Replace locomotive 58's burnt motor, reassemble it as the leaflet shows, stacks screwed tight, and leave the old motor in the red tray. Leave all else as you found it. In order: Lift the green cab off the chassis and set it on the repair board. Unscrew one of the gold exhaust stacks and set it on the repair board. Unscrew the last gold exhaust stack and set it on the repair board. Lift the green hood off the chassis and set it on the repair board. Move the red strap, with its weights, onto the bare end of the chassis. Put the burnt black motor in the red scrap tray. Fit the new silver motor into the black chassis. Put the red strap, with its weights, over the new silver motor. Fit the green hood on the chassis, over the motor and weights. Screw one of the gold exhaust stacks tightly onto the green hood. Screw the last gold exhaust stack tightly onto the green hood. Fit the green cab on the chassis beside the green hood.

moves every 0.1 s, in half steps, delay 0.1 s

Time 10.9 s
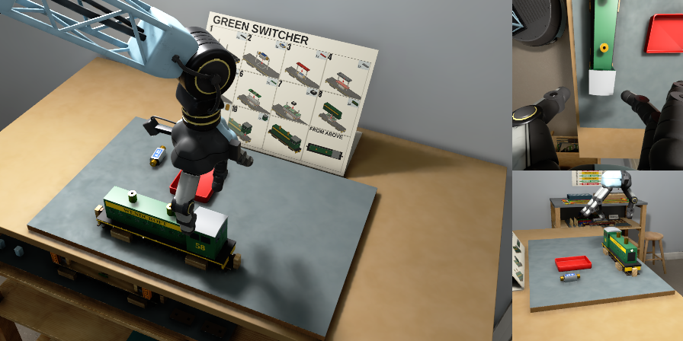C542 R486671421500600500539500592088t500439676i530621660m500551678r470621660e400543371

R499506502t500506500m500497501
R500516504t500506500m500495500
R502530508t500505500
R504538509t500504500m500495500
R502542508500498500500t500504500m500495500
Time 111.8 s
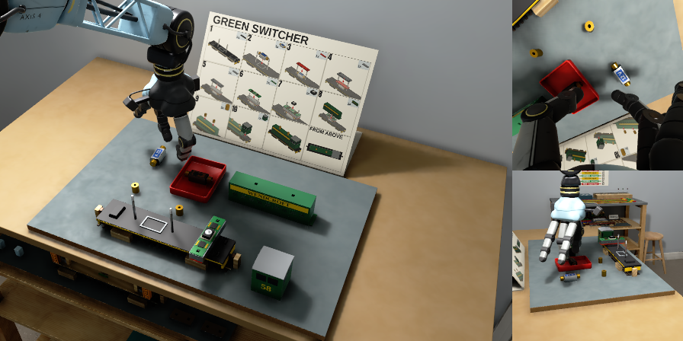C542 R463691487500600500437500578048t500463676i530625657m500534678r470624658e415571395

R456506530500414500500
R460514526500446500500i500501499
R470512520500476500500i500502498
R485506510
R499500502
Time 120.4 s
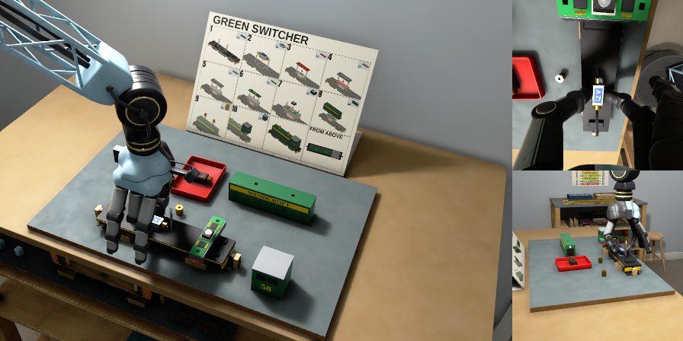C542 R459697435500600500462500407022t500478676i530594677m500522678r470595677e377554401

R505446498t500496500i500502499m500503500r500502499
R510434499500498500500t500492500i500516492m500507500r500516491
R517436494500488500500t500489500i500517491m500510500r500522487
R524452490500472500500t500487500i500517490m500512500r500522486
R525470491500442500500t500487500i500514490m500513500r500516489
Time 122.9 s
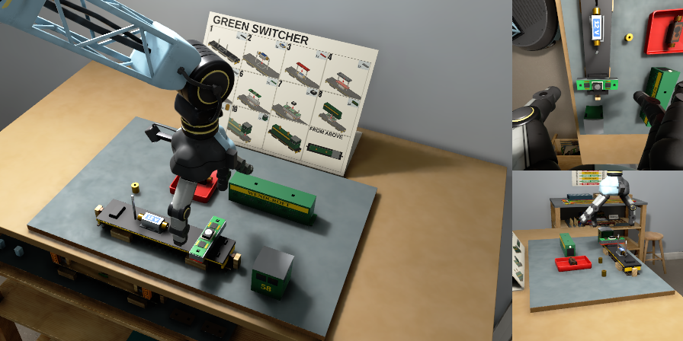C542 R485679424500600500540500592128t500423676i530624657m500575678r470622659e408546367

R506524497
hold
hold
hold
R498510499t500502500m500498500r500503497
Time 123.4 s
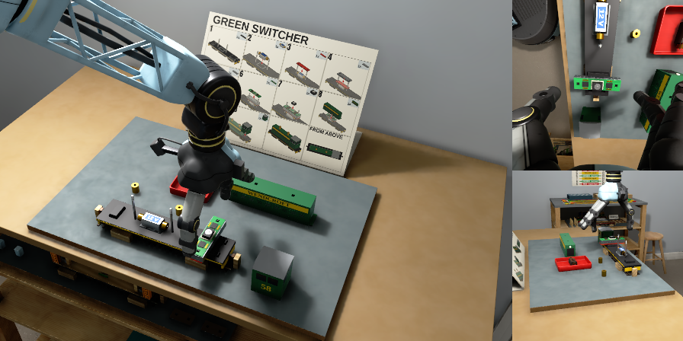C542 R487684423500600500537500593128t500423676i530624657m500575678r470622659e411549368

R497520501500502500500t500506500m500495500
R497534501t500509500m500491500
R499542502500502500500t500511500m500489500r500503497e518516505
R500546500m500488500
R500542500t500507500m500488500
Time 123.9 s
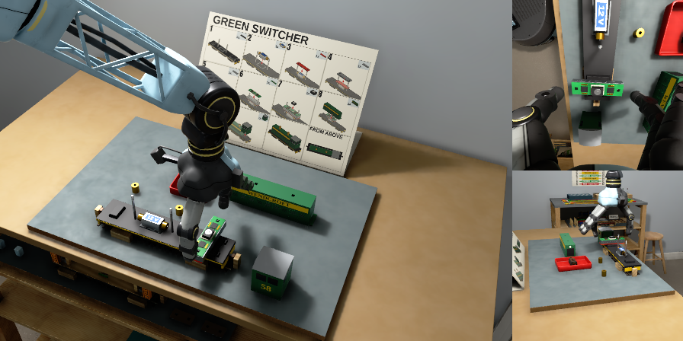C542 R487690423500600499538501592113t500431676i530624657m500567678r470621660e413551369

R498536499t500505500m500494500
R498528499t500506500m500495500
R498516499t500497500
R500508500t500501501i500497502m500488500r500501499
R500502500t500506501i500493506m500481499r500497502
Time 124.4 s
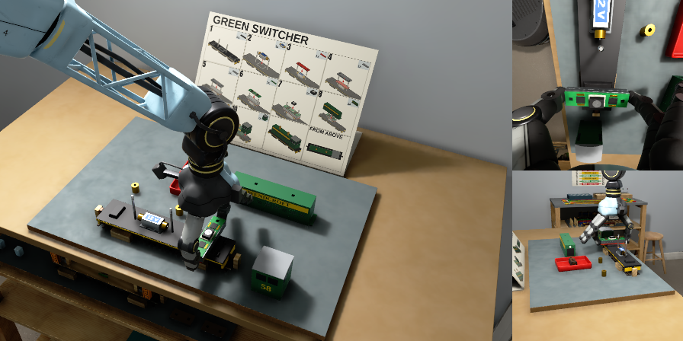C542 R487698423500600499538501592099t500436676i530624657m500559678r470621661e416554371

Rt500510501i500493506m500481499r500494505
Rt500515500i500492506m500479499r500493505
Rt500516500i500492506r500495504
Rt500515500i500492506r500496503
R500498500t500514500i500492505m500479498r500494504
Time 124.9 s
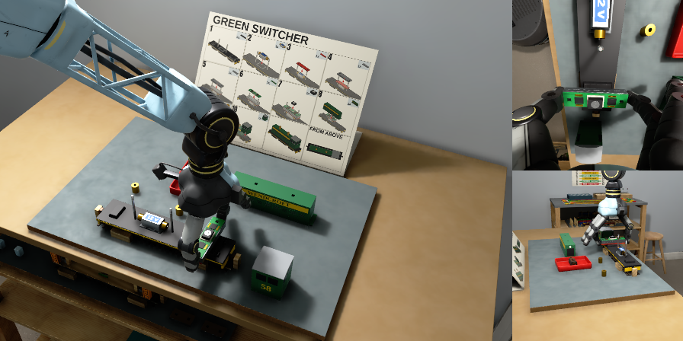C542 R487698423500600500538501592096t500435676i530614665m500555678r470612668e416554371

R500484500i500492505m500478498r500497502
R496466503500502500500i500493504
R485444506500508500500i500492504r500499501
R474434510500520500500
R464440515500548500500i500494503r500499500
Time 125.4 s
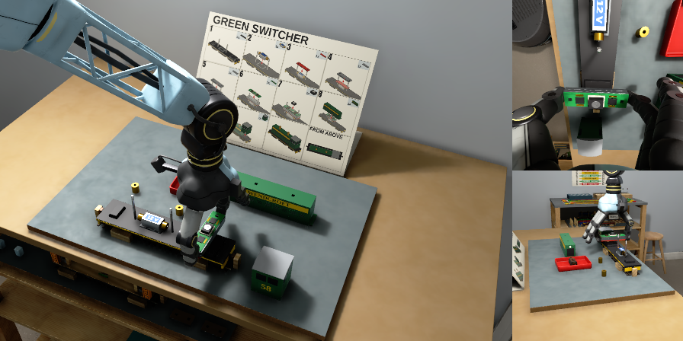C542 R486693423500600500541500591096t500436676i530603672m500555678r470608670e413552370

R460452519500576500500i500494503r500500499
R458462518500590500500
R455466519500592500500
R454470518500590500500
R454472520500590500500
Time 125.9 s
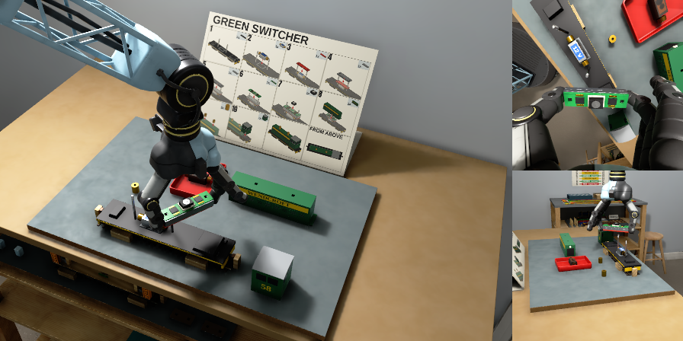C542 R476681428500600500586500551096t500436676i530595676m500555678r470602674e399545374

R454474520499590502500
R454478518499588502500
R453492519500576500500
R454506518500560500500
R465522513500534500500e488502514
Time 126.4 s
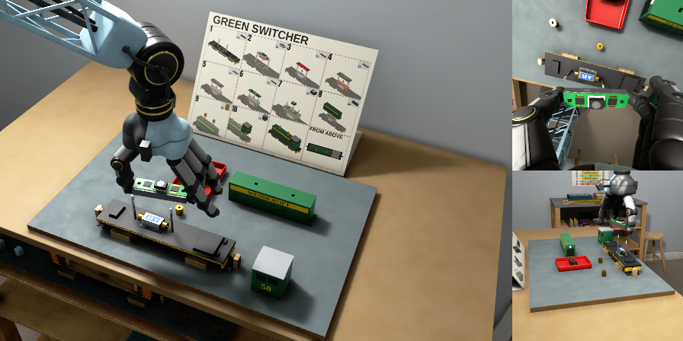C542 R464676433500600500597500477096t500436676i530595676m500555678r470602674e386541379

R482530508
R495530502
R497520501
R498508499
hold
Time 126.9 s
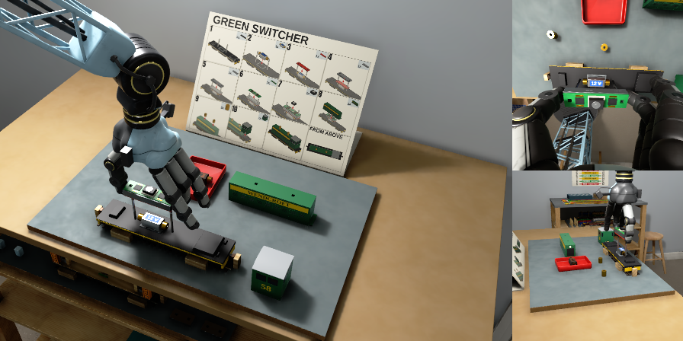C542 R460682435500600500593500462096t500435676i530595676m500555678r470602674e385543382

R500498500
hold
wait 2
R503498499
hold
R504502500
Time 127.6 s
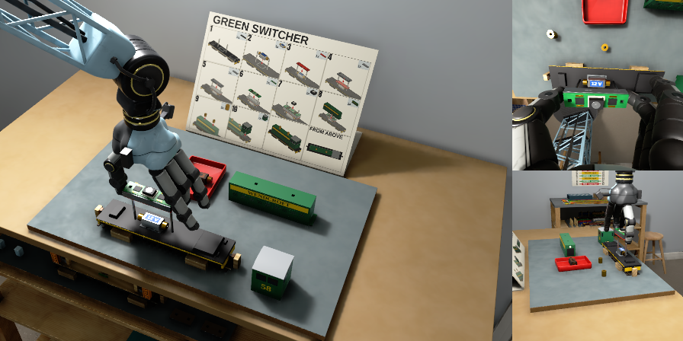C542 R460683434500600500593500462096t500435676i530595676m500555678r470602674e385543382

hold
R499502497
hold
R495500497
R496498503
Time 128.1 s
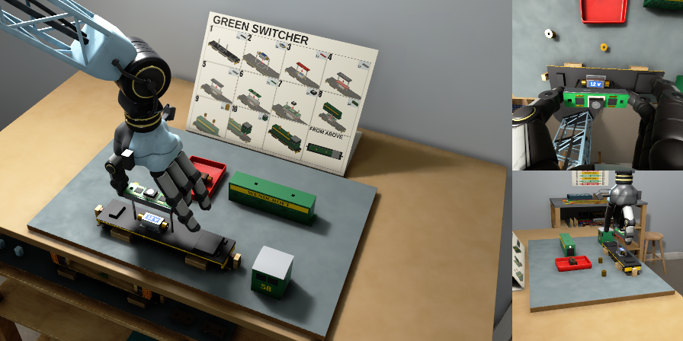C542 R460683434500600500593500462096t500435676i530595676m500555678r470602674e386543382

R497498505
R502498505
R503500502
R503500499
R500500496
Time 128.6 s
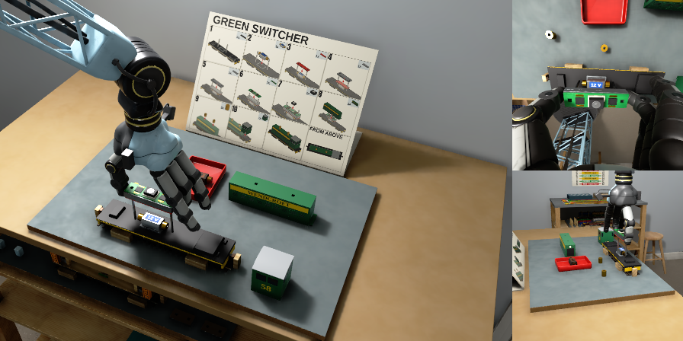C542 R460684435500600500593500462096t500436676i530595676m500555678r470602674e386543383

hold
R497498498
R497498501
R499502502
hold
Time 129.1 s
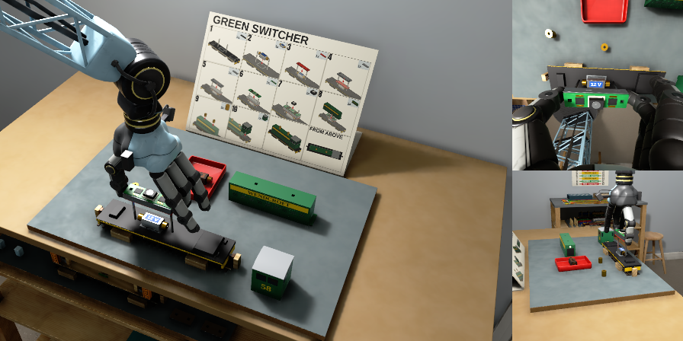C542 R460684434500600500593500462096t500436676i530595676m500555678r470602674e386543383

R500504500
R500504500
R500506500
R500508500
R500508500
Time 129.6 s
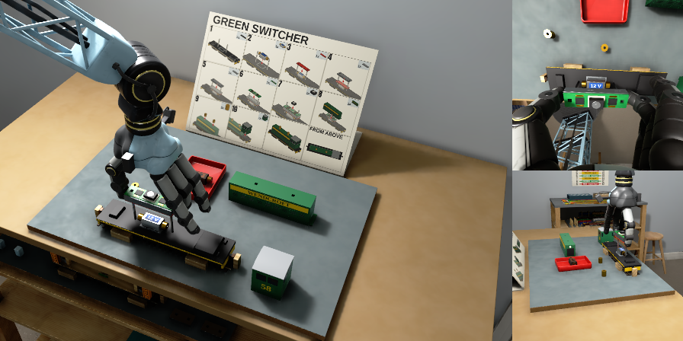C542 R460686435500600500593500462096t500436676i530595676m500555678r470602674e386544383

R500510500
R500510500
R498508499
R500508500
R500508500
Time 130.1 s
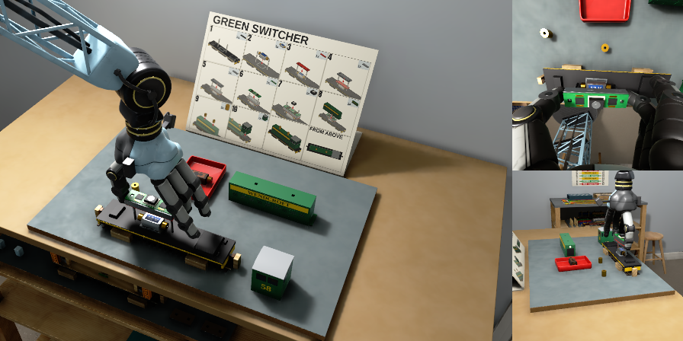C542 R460688435500600500593500462096t500436676i530595676m500555678r470602674e387545385

R500510500
R500508500
R498508499
R498508499
R500510500
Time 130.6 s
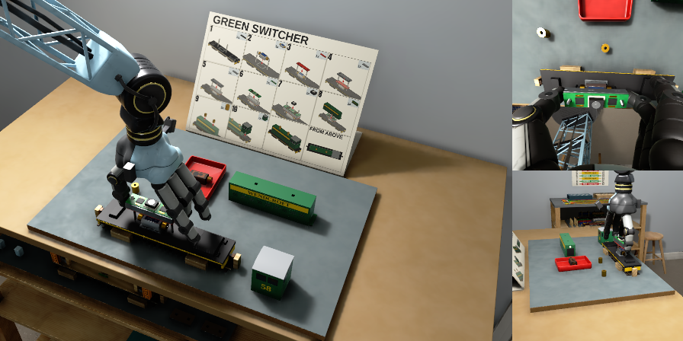C542 R460691435500600500593500462096t500436676i530595676m500555678r470602674e388546386

R500510500
R500510500
R498508499
R498508499
R500506500
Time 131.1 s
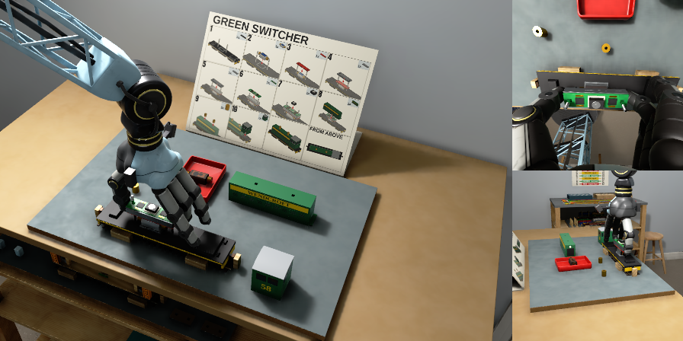C542 R460694434500600500593500462096t500436676i530595676m500555678r470602674e389547387

hold
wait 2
R500502500t500507501m500489500r500503498
R500504500t500501500m500500501r500501500
Rt500499500m500501500
R498502499
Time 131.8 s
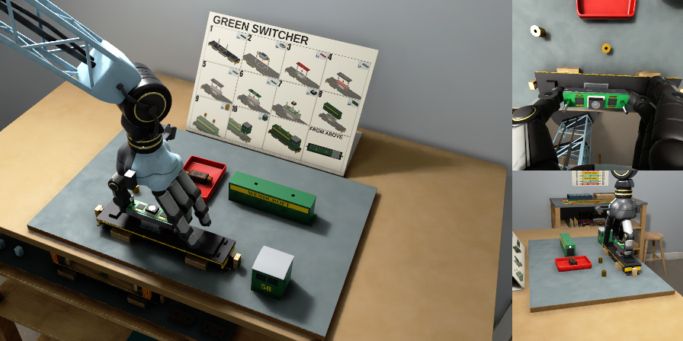C542 R460695435500600500593500462098t500435676i530595676m500556678r470601675e389548387

Rt500499500m500500499
R500498500t500498501i500502499m500501500
R500484500t500492501i500507497m500506500r500505497
R500466500t500489500i500517491m500511500r500513491
R500438500t500490500i500518489m500512500r500515489
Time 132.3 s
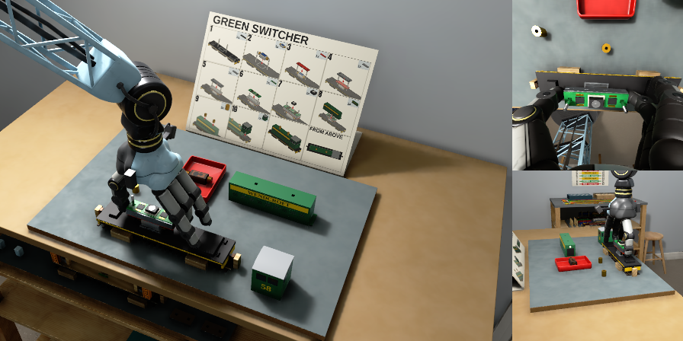C542 R460694435500600500593500462107t500430677i530599675m500560678r470604673e389548387

R506422501i500515490m500508500r500510492
R526422510500496500500t500497499i500512491r500511491
R550438521499484502500t500500499i500511491r500509493
R580470533499456502500t500502499i500508493r500508494
R603498541499426502500t500502500
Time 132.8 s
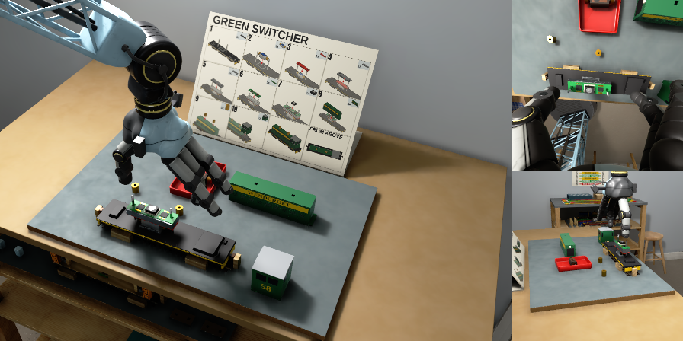C542 R466677437500600500595500470124t500422676i530621660m500570678r470623659e387543382

R614518543500410500500t500503500i500503498
R614528545500408500500
R613530544501408498500t500503500r500501499
R613532544501408498500t500503500
R614532543503408499500
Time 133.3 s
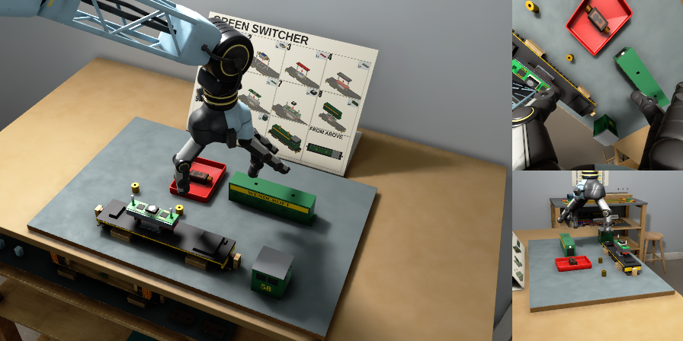C542 R494681448499600499589501546121t500426676i530625657m500570678r470624658e409559387

R611530543503410499500
R598526538503422499500r500502498
R576522531501438498500
R547514519502462497500
R521506507502484497500
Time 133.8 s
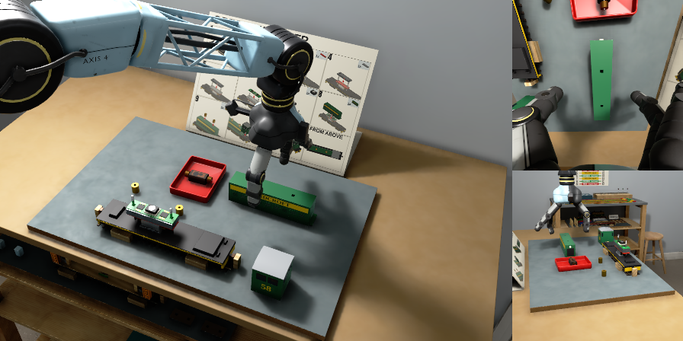C542 R518687458499600499541501591119t500427676i530625657m500570678r470623659e431583389

hold
hold
R499502502500500500500
hold
hold
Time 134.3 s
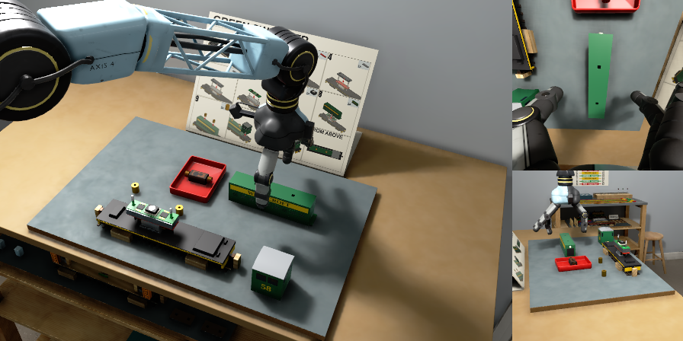C542 R519688458500600500537500593119t500427676i530625657m500570678r470623659e433585389

R500502500t500502500m500498500r500502498
R500506500t500506500m500494500
R500510500t500509500m500491500
R499512502t500511500m500489500
R497512501t500509500m500489500
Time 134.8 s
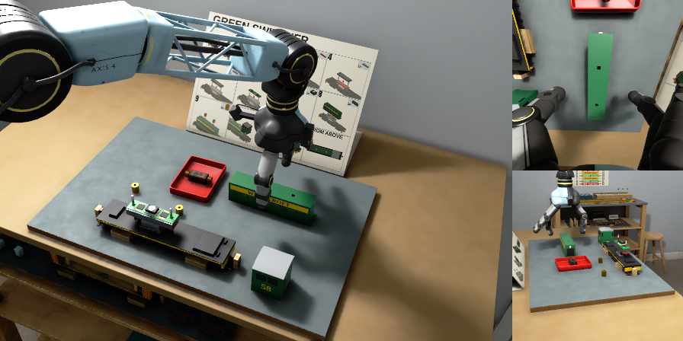C542 R519689458500600500537500593107t500433676i530625657m500563678r470622659e433586389

R498514499t500507500m500488500
R498516499t500505500m500488500
R500518500t500506500m500488500
R499518502t500508500m500488500
R500518500t500509500m500488500
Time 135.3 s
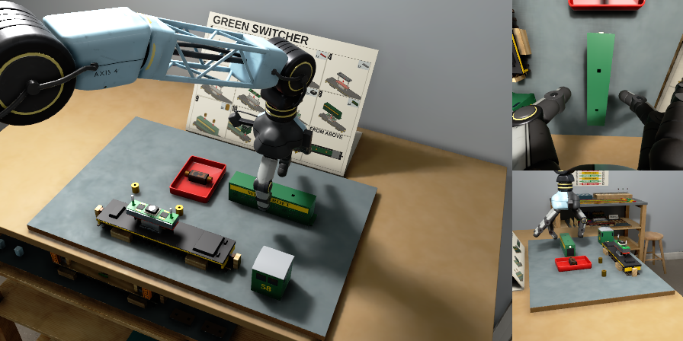C542 R519694458500600500537500593078t500443676i530625657m500545678r470622659e433588390

R500518500t500509500m500495500
R500518500t500510500m500495500
R500514500t500511500
R498512499t500501500m500498500
R500508500t500503500i500499501m500493499r500501499
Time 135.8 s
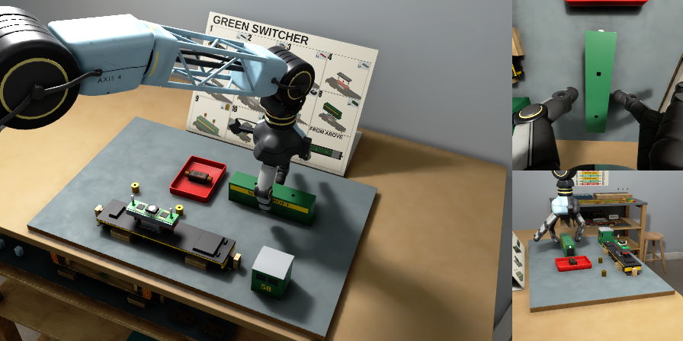C542 R519698458500600500537500593059t500455676i530625657m500537678r470622659e434589391

R500508500i500500499m500499500r500503497
Rt500505500r500503497
Rt500505500m500503500
Rt500501500i500503498m500501500
Rt500504499i500503497m500494499r500502498
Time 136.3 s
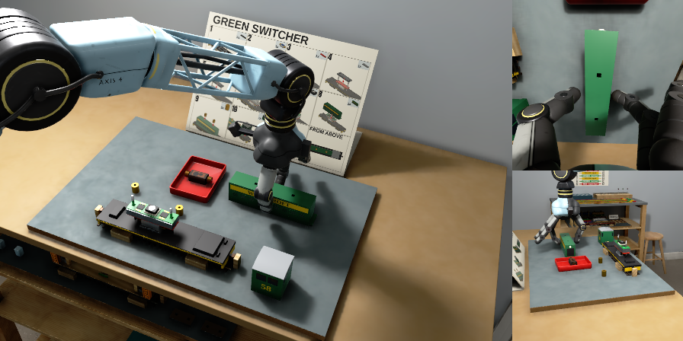C542 R519699458500600500537500593054t500459676i530620661m500536678r470621660e434590391

Rt500502500i500504496m500501500r500503497
Rt500505500m500498500
R500500500500498500500t500504500m500497500
Rt500505500m500496500
Rt500505500m500496500
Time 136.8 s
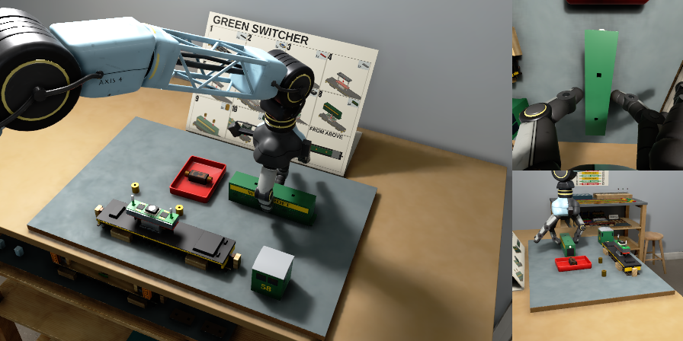C542 R519699458500600500537500593046t500463676i530624657m500532678r470620661e434590391

Rt500505500m500496500
R498498499t500505500m500496500
Rt500505500m500496500
Rt500501500m500501500
Rt500503499i500498502m500494498r500503497
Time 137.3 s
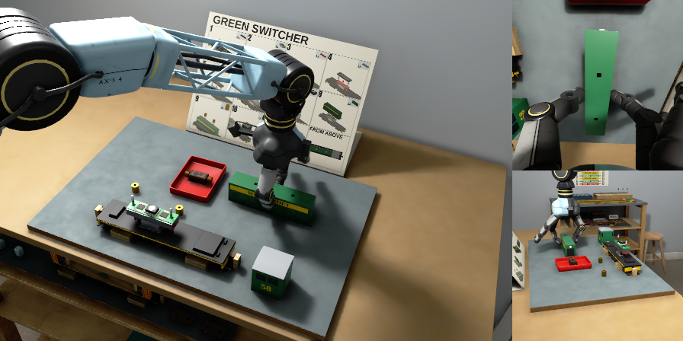C542 R519699458500600500537500593037t500468676i530625657m500529678r470620661e434590391

Rt500508498i500494505m500487496r500499500
Rt500511496i500493506m500481494r500496503
Rt500511497i500492506m500483495r500494505
Rt500512497i500492506m500483495r500495504
Rt500511497i500492506r500496502
R498490499i500492505r500497502
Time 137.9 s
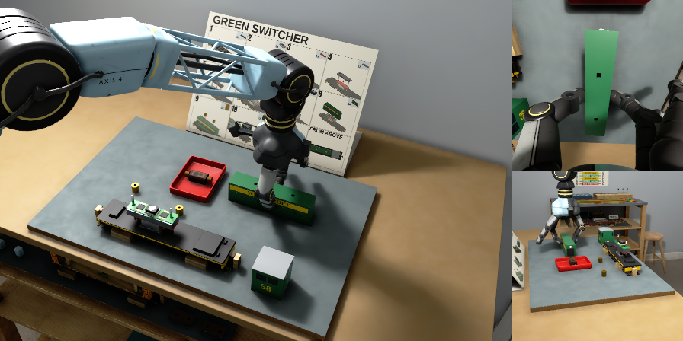C542 R519699458500600500537500593035t500469675i530616664m500527677r470612668e434590391

R494474499500502500500i500492505
R475454491i500492505r500494503
R443442480i500492505r500496503
R417436468i500492505r500496502
R401438461i500492504r500496502
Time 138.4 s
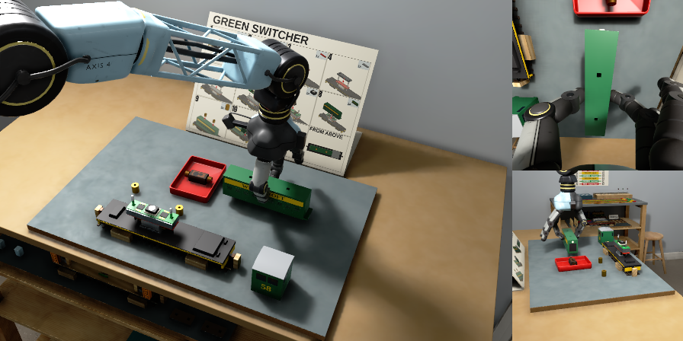C542 R514692456500600500538500593035t500469675i530604672m500527677r470605672e430581388

R394444457r500501499
R387448456e426400452
R385446456i500497501
R383446455
R383450455
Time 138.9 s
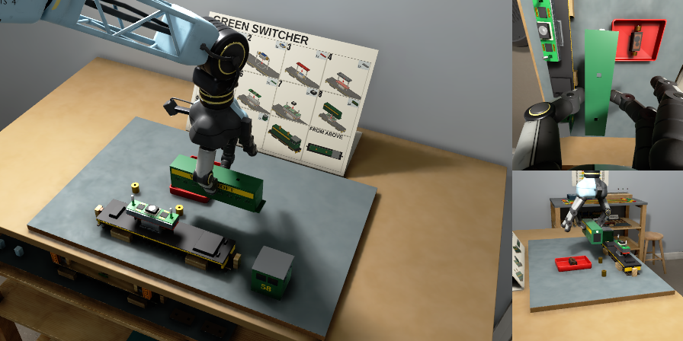C542 R487678446501600500538499593034t500469675i530596676m500527677r470602674e411554377

R386458455
R399470460
R424492472
R454510484
R481520494
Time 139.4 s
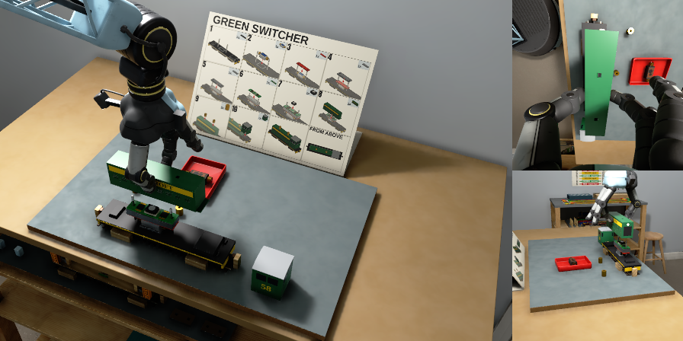C542 R462669435501600500538499593034t500469675i530594676m500527677r470602674e393538366

R493516496
R498508499
hold
hold
hold
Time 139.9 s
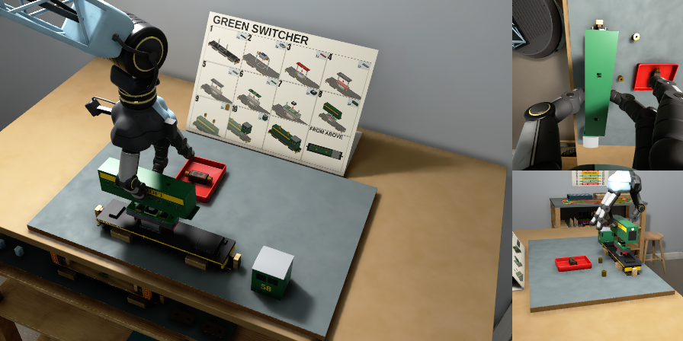C542 R459673434500600500538500593034t500469675i530594676m500527677r470602674e392538367

R500500500500498500500
R500502500
R500506500
R500512500
R500524500
R500536500
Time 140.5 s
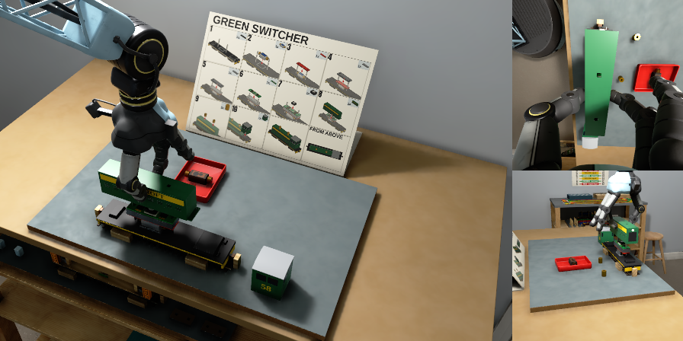C542 R459674434500600500537500593034t500469675i530594676m500527677r470602674e393538367

R498542499
R498542499
R498538499
R500532500
R499524502
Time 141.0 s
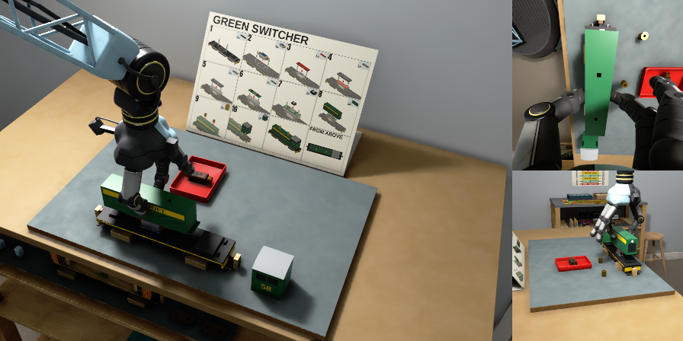C542 R459684434500600499537501593034t500469675i530594676m500527677r470602674e396542371

R498514503
R501506503
R505502498
R504502493
R499502493
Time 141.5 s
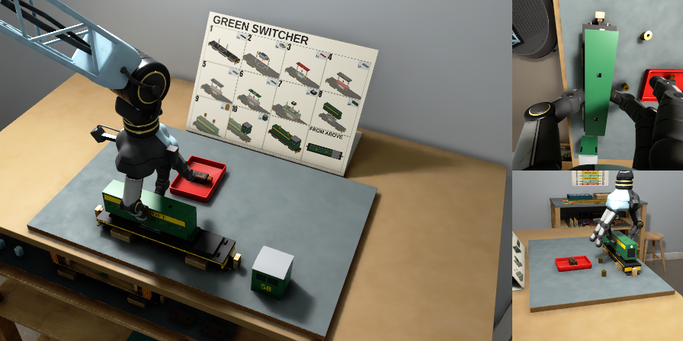C542 R459688435500600500537500593034t500469675i530594676m500527677r470602674e398543372

R495502497
R493502501
R495502504
R500502504
R501506503
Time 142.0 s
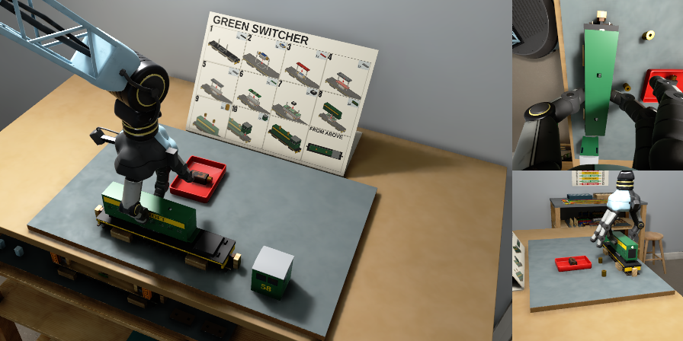C542 R459688434500600500537500593034t500469675i530594676m500527677r470602674e398543372

R500510500
R501512498
R501512498
R500508500
hold
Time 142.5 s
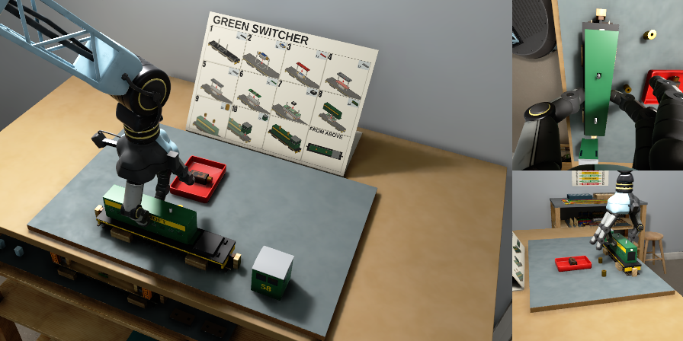C542 R459691434500600500537500593034t500469675i530594676m500527677r470602674e399544373

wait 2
Rt500506499m500491498r500503498
Rt500499500m500499500r500501500
Rm500501500
R500496500
R500484500t500499500m500501500
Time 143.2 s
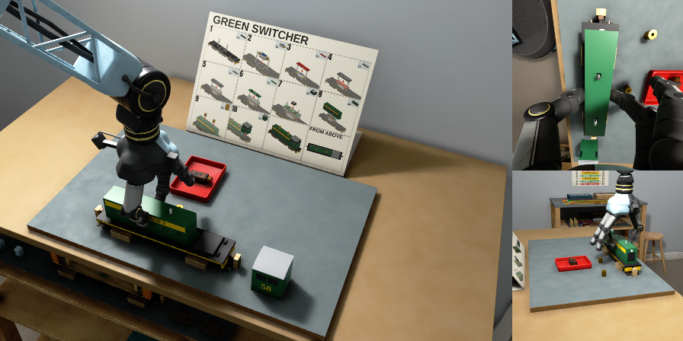C542 R459691434500600500537500593037t500468676i530594676m500528678r470602674e399544374

R500468500i500502499m500501500
R499448502t500495500i500507497m500506500r500505497
R496434507500496500500t500490500i500516491m500509500r500513491
R486440529500482500500t500492500i500517491r500516489
R475458553500460500500i500516490m500505500r500513490
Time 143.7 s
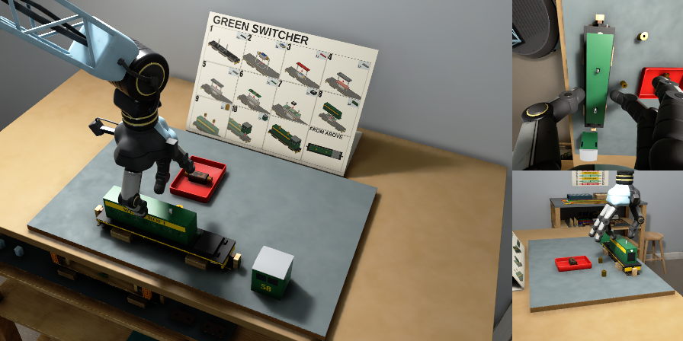C542 R458680435500600500535500594050t500462676i530604671m500535678r470610669e394540369

R465488575500428500500i500514490r500509493
R462508584500402500500i500512491
R459524587500390500500r500505496e538532526
R461534586500390500500i500505496r500505496e543538531
R464552576500410500500r500504496e541544537
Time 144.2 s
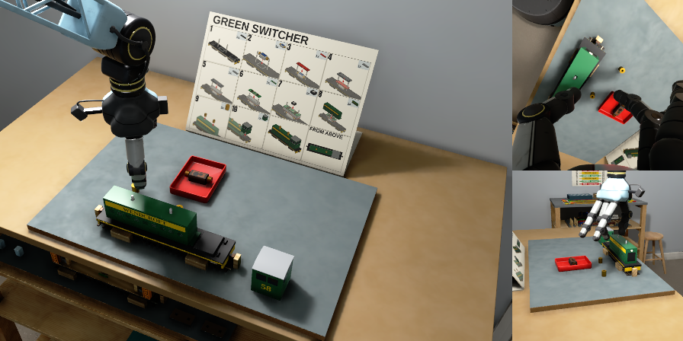C542 R450679452500600500472500596056t500459676i530623658m500538678r470621661e398544373

R469566563501434498500
R479568541503464499500r500503497
R491556520r500505496
R497532505
R500512500r500503497
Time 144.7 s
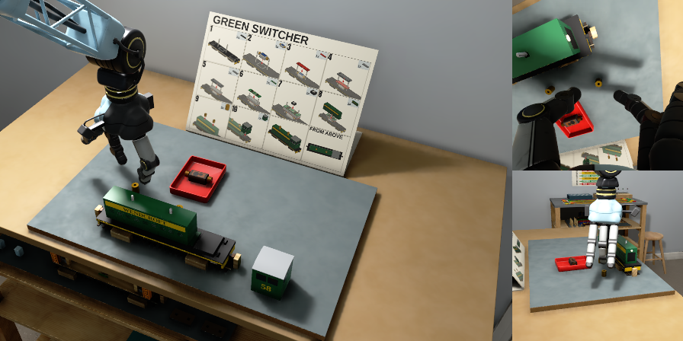C542 R444693466500600500429500570056t500459676i530625657m500539678r470622660e406554383

R498500499
R501500498500500500500
R500500500
hold
R498504499t500503500m500497500
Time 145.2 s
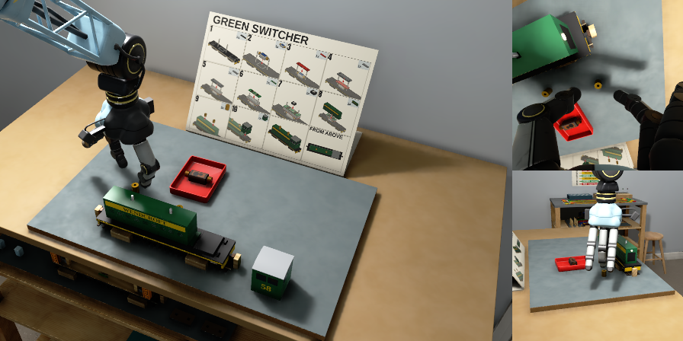C542 R444695466500600500429500570056t500459676i530625657m500539678r470625657e407555383

R498516499t500507500m500493500
R500528500t500510500m500490500
R500538500t500512500m500488500
R498538499t500502500m500497500r500499501
R498536499t500506499i500497502m500491498r500496504
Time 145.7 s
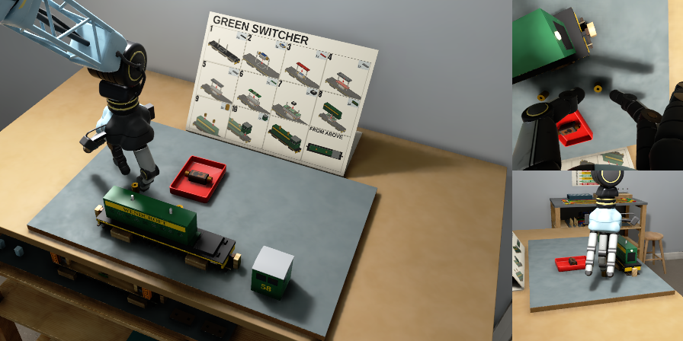C542 R444700466500600500429500570039t500467676i530625657m500530678r470625657e408557385

R499524502t500501500i500500499m500498500r500500501
R500510500t500501500i500501499m500499500
Rt500504499i500500501m500495499r500500499
Rt500501500i500501499m500500501r500501499
Rt500500501m500500501
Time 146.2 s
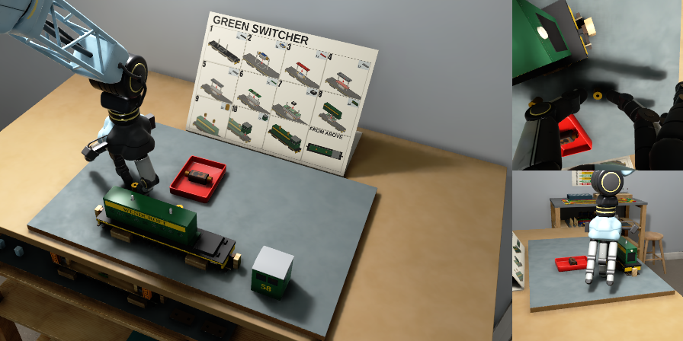C542 R444705466500600500429500570031t500471675i530625657m500525678r470623659e409559387

Rt500503500i500499501m500495499r500501499
Rt500502500i500503497m500498500r500503497
R500500500500498500500t500505500m500495500
Rt500504500m500497501
Rt500504500m500496500
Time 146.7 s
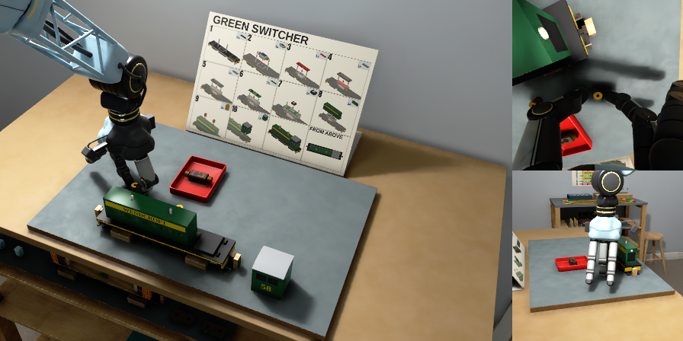C542 R444705466500600500429500570024t500473676i530621660m500521678r470621661e409559387

Rt500504500m500495500
Rt500504500m500495500
Rt500504500m500495500
Rt500504500m500495500
Rt500501500m500498499
